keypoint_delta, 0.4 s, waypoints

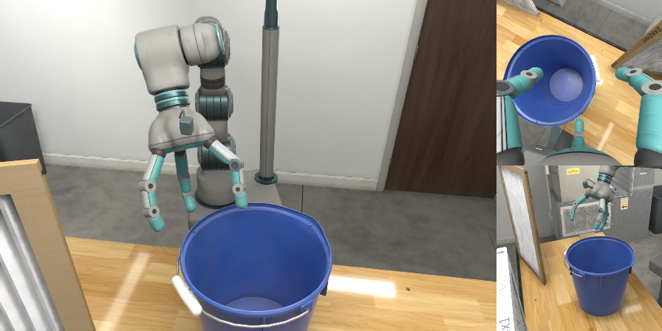R -92 446 557, 22 85 -48, -95 30 10, 147, tips 0 -83 179, 72 42 179, -72 42 179. Camera 810, 0 54 84, 100 0 0

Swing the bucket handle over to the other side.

R522508435449522467486509576t500500500i500499499m500500499
